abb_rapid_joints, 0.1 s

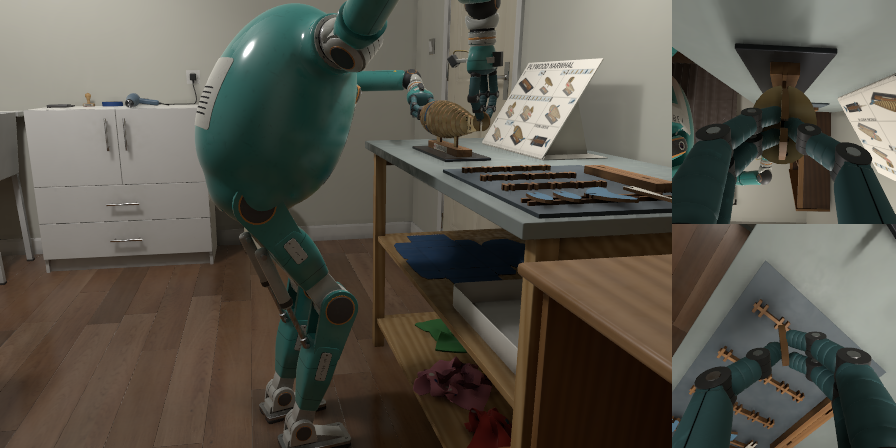R joints 69 128 -47 136 113 -66 5, 326 -375 940, 8 3 -100, 87 48 8, 0, tips 0 -9 145, 12 8 146, -12 9 146. L joints 70 65 -41 79 -44 80 6, 518 166 905, -21 -86 -46, 97 -24 1, 0, tips 0 9 145, 12 -8 146, -12 -9 146. Torso joints 406. Base. Camera -480 -1473 1017, 37 90 -24, 92 -38 -1
T_ROB_R: MoveAbsJ [68.8,128.4,-47.5,136.5,113.0,-65.9,4.9], vmax, fine, tool0;
T_ROB_R: g_MoveTo 0.0;
T_ROB_R: Set_thumb [0.0,-8.5,144.7];
T_ROB_R: Set_index [11.5,8.3,146.0];
T_ROB_R: Set_middle [-11.5,8.9,146.0];
T_ROB_L: MoveAbsJ [70.2,64.6,-41.4,79.1,-43.6,79.9,5.8], vmax, fine, tool0;
T_ROB_L: g_MoveTo 0.0;
T_ROB_L: Set_thumb [0.0,8.5,145.3];
T_ROB_L: Set_index [11.5,-8.5,145.6];
T_ROB_L: Set_middle [-11.5,-8.6,145.9];
Set_torso [405.6];
Set_base [0.0,0.0,0.0];

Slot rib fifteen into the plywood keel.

T_ROB_R: MoveAbsJ [69.1,119.0,-40.1,135.4,111.3,-73.2,4.4], vmax, fine, tool0;
T_ROB_R: Set_thumb [0.0,11.2,133.4];
T_ROB_R: Set_index [11.5,-7.4,138.3];
T_ROB_R: Set_middle [-11.5,-6.3,138.5];
T_ROB_L: Set_thumb [0.0,-9.7,136.2];
T_ROB_L: Set_index [11.5,8.2,136.9];
T_ROB_L: Set_middle [-11.5,8.8,137.3];
Set_base [0.0,0.2,0.0];
